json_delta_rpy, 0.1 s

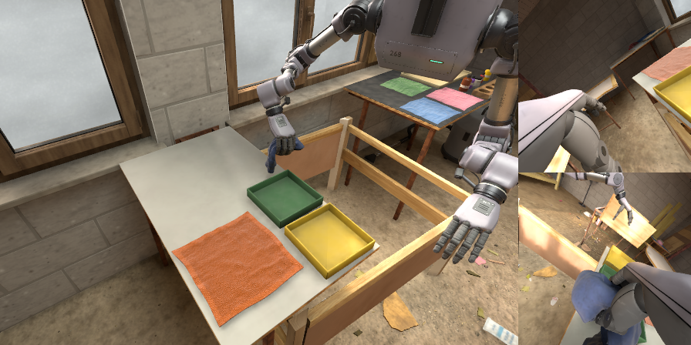R 327 -303 119, 0 1 -100, 35 94 1, 14, tips 16 33 124, 22 63 126, 5 62 126, -12 57 122, -30 58 109. L 459 284 158, 31 -5 -95, -94 12 -31, 96, tips 15 12 123, 26 -105 124, 5 -106 125, -16 -106 122, -40 -102 103. Base. Camera 1113 209 759, -60 -49 -63, -63 78 0

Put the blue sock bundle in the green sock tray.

{"right": {"position": {"x": 4.7, "y": 19.5, "z": 0.7}, "rotation": {"roll": 0.0, "pitch": 0.0, "yaw": 0.9}, "grip": 0.13}}
